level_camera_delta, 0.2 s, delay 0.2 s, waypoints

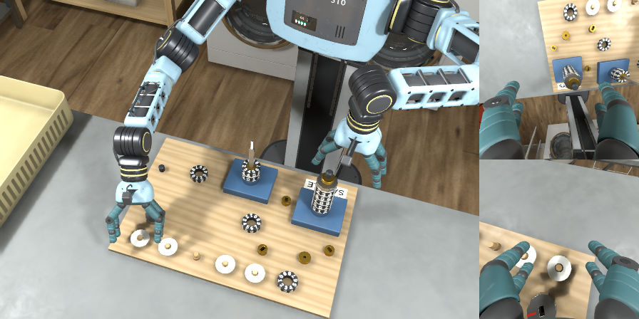R -236 1049 552, 0 75 -66, -100 0 0, 85, tips 19 -51 131, 19 51 131, -19 51 131, -19 -50 131. L 229 848 608, 0 100 0, -90 0 44, 112, tips 19 66 131, 19 -66 131, -19 -66 131, -19 66 131. Camera 1111, 0 81 59, 100 0 0

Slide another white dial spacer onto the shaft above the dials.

R500501500500500500501t500500500i500500500m500501501r500500500 L500500499500500500500
